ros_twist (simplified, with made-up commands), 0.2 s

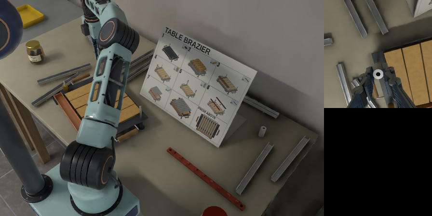R 439 495 160, 0 0 -100, -20 -98 0, 20. Base. Camera -160 -428 963, 51 47 -72, 68 -73 1

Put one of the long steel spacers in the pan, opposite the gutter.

twist: {linear: {x: -0.001, y: -0.001, z: -0.083}, angular: {x: 0.00, y: 0.00, z: 0.00}}
gripper: {position: 0.009}
cmd_vel: {linear: {x: 0.000, y: 0.000}, angular: {z: 0.00}}
